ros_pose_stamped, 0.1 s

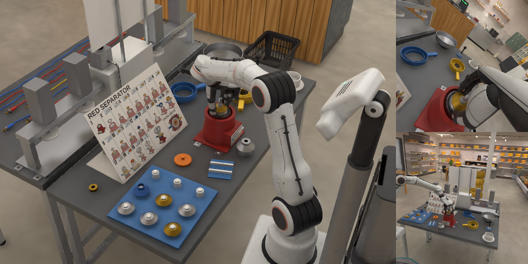R 475 -497 917, -1 -1 -100, -22 -98 1, 53, tips 21 28 177, 34 102 178, 9 103 178, -14 60 82, -31 59 74. Base. Camera -19 950 2086, 29 -71 -65, -93 -38 0
pose: {position: {x: 0.4754, y: -0.4970, z: 0.9173}, orientation: {x: 0.994, y: -0.111, z: -0.002, w: 0.005}}
gripper: {position: 0.0530}
thumb: {thumb_x: 0.0205, thumb_y: 0.0281, thumb_z: 0.1767}
index: {index_x: 0.0338, index_y: 0.1019, index_z: 0.1783}
middle: {middle_x: 0.0093, middle_y: 0.1028, middle_z: 0.1785}
ring: {ring_x: -0.0145, ring_y: 0.0598, ring_z: 0.0817}
little: {little_x: -0.0308, little_y: 0.0586, little_z: 0.0736}
base: {forward: 0.0000, left: 0.0000, turn_left: 0.000}

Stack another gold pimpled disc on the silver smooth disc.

pose: {position: {x: 0.4760, y: -0.4971, z: 0.9141}, orientation: {x: 0.994, y: -0.111, z: -0.002, w: 0.005}}
gripper: {position: 0.0385}
thumb: {thumb_x: 0.0211, thumb_y: 0.0352, thumb_z: 0.1757}
index: {index_x: 0.0329, index_y: 0.0995, index_z: 0.1774}
middle: {middle_x: 0.0093, middle_y: 0.0989, middle_z: 0.1775}
ring: {ring_x: -0.0148, ring_y: 0.0600, ring_z: 0.0814}
little: {little_x: -0.0300, little_y: 0.0582, little_z: 0.0744}
base: {forward: 0.0000, left: 0.0003, turn_left: 0.000}
